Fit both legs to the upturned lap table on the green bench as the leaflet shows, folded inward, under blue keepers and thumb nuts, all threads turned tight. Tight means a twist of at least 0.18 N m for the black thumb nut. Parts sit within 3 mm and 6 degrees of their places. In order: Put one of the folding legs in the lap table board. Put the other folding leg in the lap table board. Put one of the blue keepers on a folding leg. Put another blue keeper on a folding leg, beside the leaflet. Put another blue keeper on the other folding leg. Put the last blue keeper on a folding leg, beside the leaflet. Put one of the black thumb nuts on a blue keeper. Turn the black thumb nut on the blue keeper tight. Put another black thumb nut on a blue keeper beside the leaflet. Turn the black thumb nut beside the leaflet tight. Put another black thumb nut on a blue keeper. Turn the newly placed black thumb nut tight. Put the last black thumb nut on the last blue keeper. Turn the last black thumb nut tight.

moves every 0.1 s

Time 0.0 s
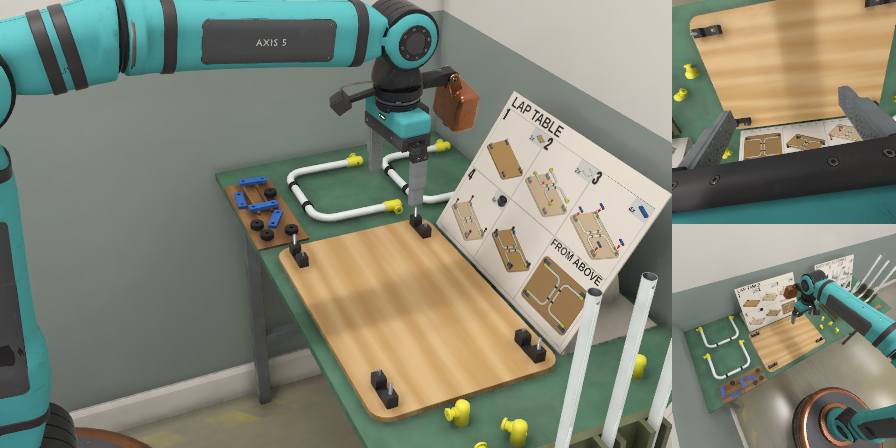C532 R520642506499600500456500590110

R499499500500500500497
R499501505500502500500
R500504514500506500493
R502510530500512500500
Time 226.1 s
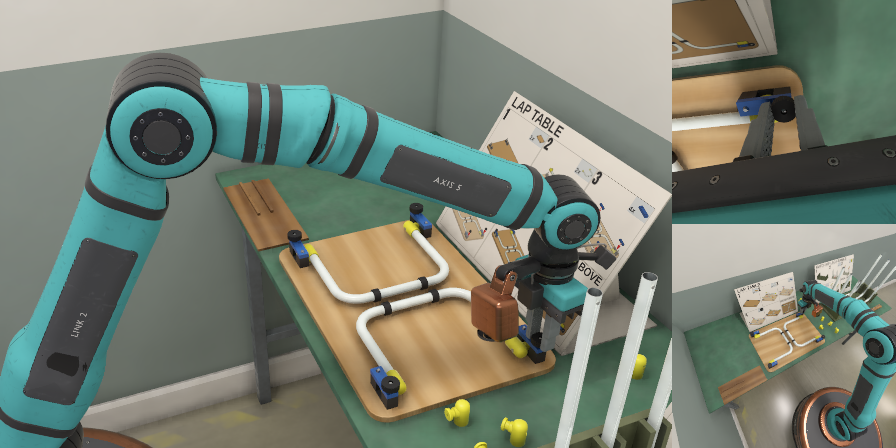C532 R576697478500600500546500411024

hold
hold
R499498500499501500513
hold
hold
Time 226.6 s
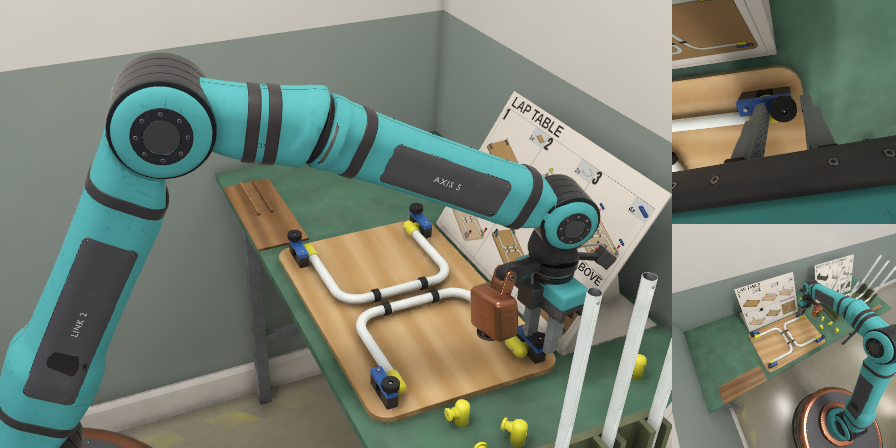C532 R576697478500600500546500411035

R499499501500501500500
R499494501
R499484500
R495467499500500500507
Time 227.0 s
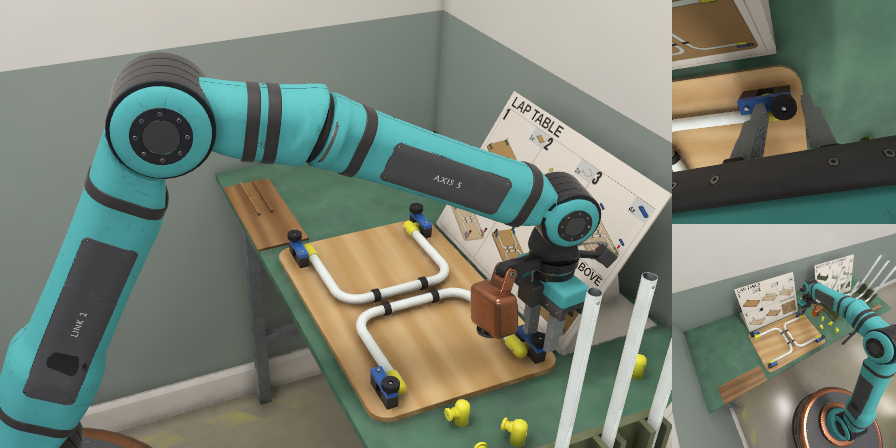C532 R575695478500600500545500411038

R489448496
R480435493500500500512
R471430489
R469436488500500500504
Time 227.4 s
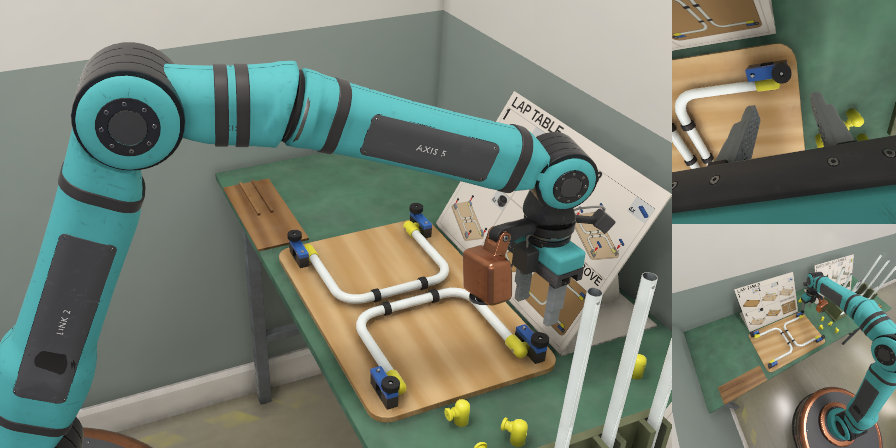C532 R570677476500600500545500411060

R472448490
R479464493
hold
hold
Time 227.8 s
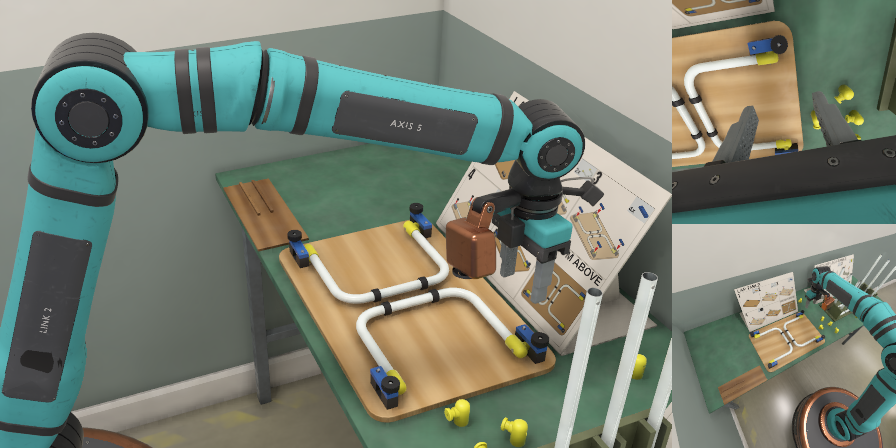C532 R564666474500600500545500411060

R497495499
hold
hold
hold
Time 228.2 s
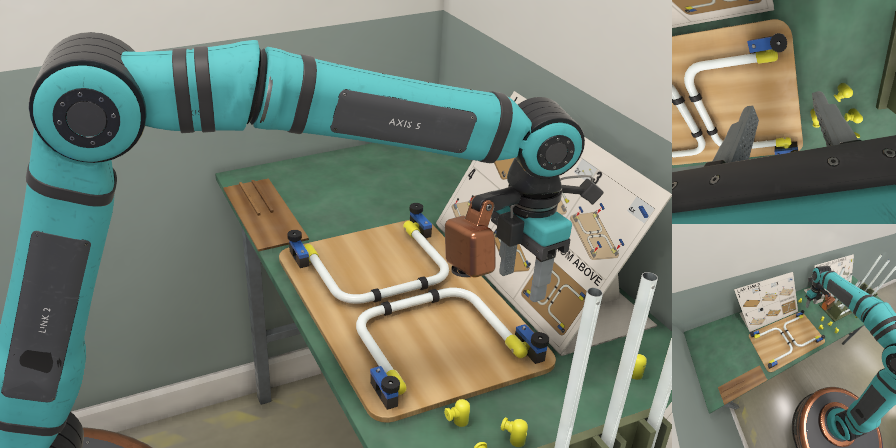C532 R564666474500600500545500411060

hold
hold
hold
hold
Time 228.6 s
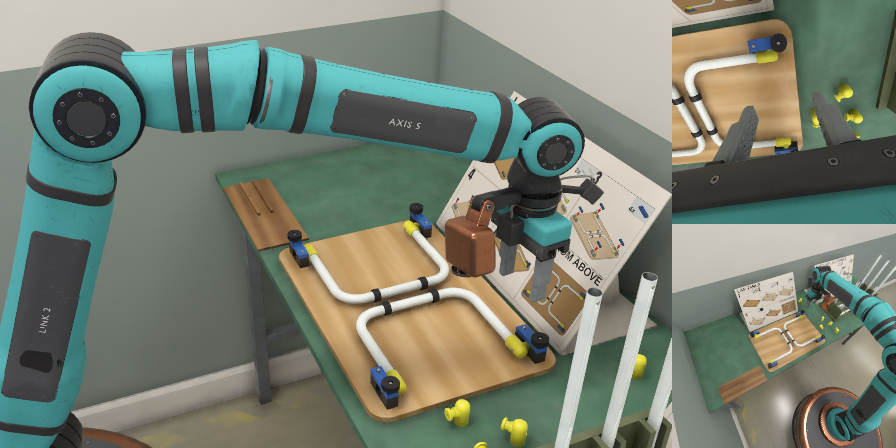C532 R564666474500600500545500411060

hold
hold
hold
hold
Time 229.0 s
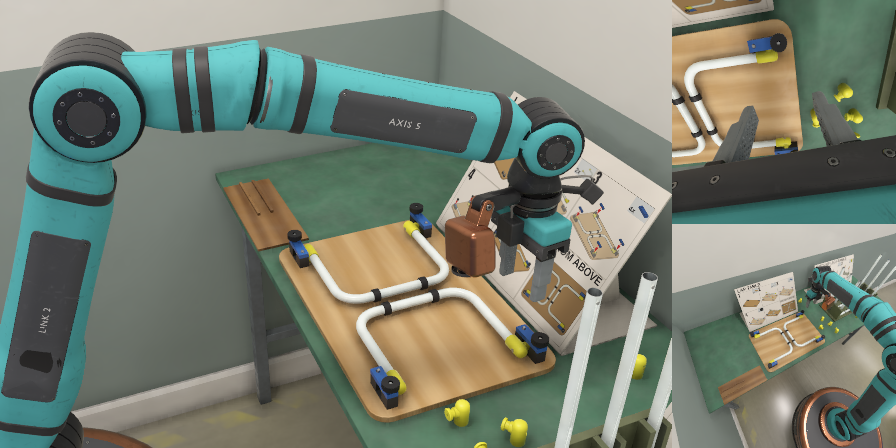C532 R564666474500600500545500411060

done
